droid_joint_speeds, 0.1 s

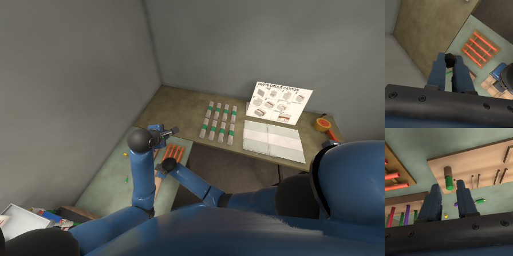R joints -46 4 92 8 -71 -18, 390 142 81, 20 39 -90, -89 46 0, 28. L joints -24 9 143 0 -113 108, 461 49 386, 58 -25 -77, -80 2 -60, 16. Torso joints 785. Base. Camera 102 -14 901, 58 -11 -81, -19 -98 0

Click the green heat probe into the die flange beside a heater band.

[-0.02, 0.12, -0.35, 0.00, 0.23, -0.01, 0.70, -0.01, 0.00, 0.00, -0.01, 0.00, 0.00, 0.92, 0.000, 0.000, 0.000, 0.00]
